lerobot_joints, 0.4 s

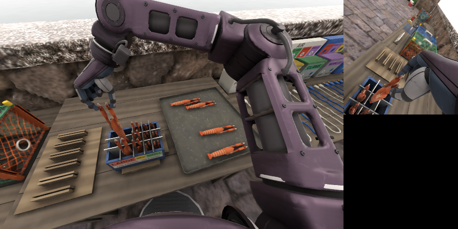R joints 110 7 -83 90 129 -65 -17, 345 172 304, -14 -2 -99, -23 97 1, 16, tips 12 19 105, 13 59 105, 6 38 54, -8 36 48, -18 35 44. Torso joints 636. Base. Head -1 50. Camera 128 -3 521, 64 -2 -77, -3 -100 0
{"j1.pos": 110.2, "j2.pos": 6.6, "j3.pos": -82.6, "j4.pos": 90.0, "j5.pos": 128.7, "j6.pos": -65.1, "j7.pos": -16.9, "grip.pos": 20, "thumb_x.pos": 12.2, "thumb_y.pos": 19.3, "thumb_z.pos": 104.7, "index_x.pos": 12.5, "index_y.pos": 58.9, "index_z.pos": 105.2, "middle_x.pos": 5.6, "middle_y.pos": 37.5, "middle_z.pos": 54.0, "ring_x.pos": -8.1, "ring_y.pos": 35.7, "ring_z.pos": 48.4, "little_x.pos": -18.1, "little_y.pos": 34.9, "little_z.pos": 44.1, "t1.pos": 636.2, "forward.pos": 0.0, "left.pos": 0.0, "turn_left.pos": 0.0, "pan.pos": -1.5, "tilt.pos": 50.0}

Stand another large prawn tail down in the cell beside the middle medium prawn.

{"j1.pos": 109.7, "j2.pos": 7.1, "j3.pos": -84.1, "j4.pos": 91.2, "j5.pos": 128.6, "j6.pos": -63.4, "j7.pos": -17.3, "grip.pos": 2, "thumb_x.pos": 12.5, "thumb_y.pos": 27.3, "thumb_z.pos": 103.3, "index_x.pos": 13.4, "index_y.pos": 51.8, "index_z.pos": 103.7, "middle_x.pos": 5.6, "middle_y.pos": 37.5, "middle_z.pos": 53.9, "ring_x.pos": -8.2, "ring_y.pos": 34.9, "ring_z.pos": 49.0, "little_x.pos": -17.8, "little_y.pos": 35.0, "little_z.pos": 44.2, "t1.pos": 636.4, "forward.pos": -0.2, "left.pos": 0.1, "turn_left.pos": 0.0, "pan.pos": -1.5, "tilt.pos": 50.0}
